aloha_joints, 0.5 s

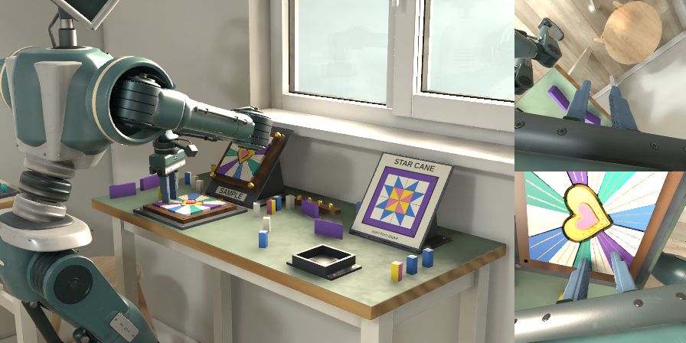R joints 72 7 -93 106 -109 91 -16, 315 47 36, 1 -2 -100, -90 -43 0, 31. L joints 87 99 -84 130 -87 92 -21, 289 398 155, 0 -1 -100, 80 60 -1, 28. Torso joints 352. Base. Camera -763 -1481 572, 65 72 -25, 74 -68 -2
[1.524, 1.721, -1.469, 2.267, -1.523, 1.605, -0.375, 0.25, 1.254, 0.124, -1.623, 1.855, -1.905, 1.594, -0.280, 0.28, 0.352, 0.000, 0.000, 0.000]

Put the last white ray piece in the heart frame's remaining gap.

[1.524, 1.720, -1.469, 2.267, -1.522, 1.606, -0.373, 0.25, 1.305, 0.207, -1.587, 1.928, -1.854, 1.622, -0.352, 0.28, 0.352, 0.000, 0.000, 0.000]
